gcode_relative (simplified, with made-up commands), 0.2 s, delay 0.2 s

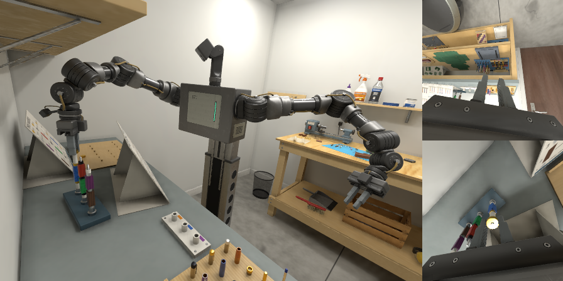R 667 -168 1065, 0 0 -100, -62 -79 0, 23. L 94 702 974, 59 -32 -74, 54 84 7, 22. Base. Camera 917 616 1341, -79 -55 -28, -59 80 9

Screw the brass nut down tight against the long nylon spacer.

T1 G91 G1 X0.0 Y0.0 Z0.0 A0.0 B0.0 C22.0 S38.4
